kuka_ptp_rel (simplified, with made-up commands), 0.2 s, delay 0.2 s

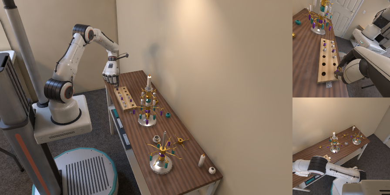R joints -51 48 81 -47 109 142, 434 342 67, 9 -10 -99, -50 -86 4, 0, tips 28 50 177, 30 81 178, 8 57 91, -14 54 84, -30 54 77. Torso joints 506. Base. Camera 170 -952 945, 30 74 -60, 93 -36 3

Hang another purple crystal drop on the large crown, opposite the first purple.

PTP_REL {A1 0.66, A2 -3.43, A3 3.33, A4 -0.13, A5 -0.57, A6 -0.73}
